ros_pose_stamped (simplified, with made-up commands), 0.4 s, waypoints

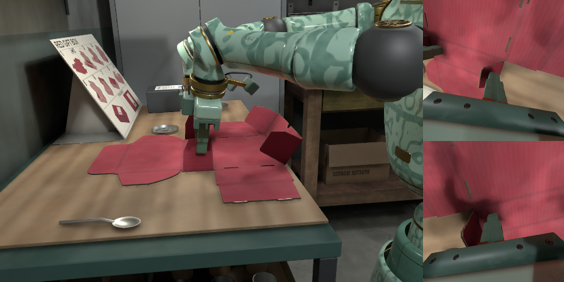R 613 -124 884, 2 7 -100, 1 100 7, 0. L 612 49 921, 13 -25 -96, 2 97 -25, 0. Base. Camera 628 738 1163, -5 -95 -32, -100 7 -4
right_pose: {position: {x: 0.6134, y: -0.1236, z: 0.8839}, orientation: {x: 0.004, y: 0.999, z: 0.036, w: 0.007}}
right_gripper: {position: 0.0000}
left_pose: {position: {x: 0.6121, y: 0.0486, z: 0.9214}, orientation: {x: 0.000, y: 0.990, z: -0.129, w: 0.065}}
left_gripper: {position: 0.0000}
base: {forward: 0.0000, left: 0.0000, turn_left: 0.000}

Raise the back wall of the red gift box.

right_pose: {position: {x: 0.6135, y: -0.1236, z: 0.8774}, orientation: {x: 0.004, y: 0.999, z: 0.037, w: 0.006}}
left_pose: {position: {x: 0.6122, y: 0.0197, z: 0.8892}, orientation: {x: 0.000, y: 0.990, z: -0.126, w: 0.064}}
base: {forward: 0.0002, left: -0.0001, turn_left: 0.000}
